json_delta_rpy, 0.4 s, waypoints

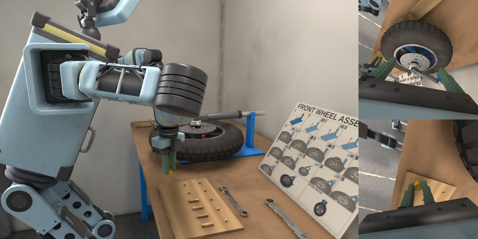R 332 -194 67, -1 1 -100, 86 51 0, 21. L 427 218 260, 24 -44 -86, 88 48 0, 110. Base. Camera 158 -994 449, 25 94 -25, 97 -26 -2

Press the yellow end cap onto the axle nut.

{"right": {"position": {"x": 76.7, "y": 106.8, "z": 97.6}, "rotation": {"roll": 0.1, "pitch": 0.0, "yaw": 0.1}, "grip": 0.00}, "left": {"position": {"x": 0.1, "y": 0.1, "z": -0.1}}}
